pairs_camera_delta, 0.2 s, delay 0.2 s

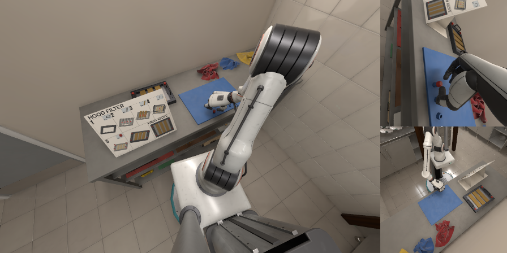R 178 -126 929, 7 20 98, -97 -20 11, 13, tips 24 42 154, 24 91 157, 9 62 105, -14 57 93, -30 55 84. Base. Camera 1640, 0 -50 -87

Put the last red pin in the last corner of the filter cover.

position x=+0 y=+5 z=+12 rotation rx=+0.5 ry=+0.0 rz=+0.0 grip=+1 thumb thumb_x=+0 thumb_y=+0 thumb_z=+0 index index_x=+0 index_y=+0 index_z=+0 middle middle_x=-1 middle_y=+0 middle_z=+0 ring ring_x=+0 ring_y=+0 ring_z=+0 little little_x=+0 little_y=+0 little_z=+0 | base forward=+0 left=+0 turn_left=+0.0
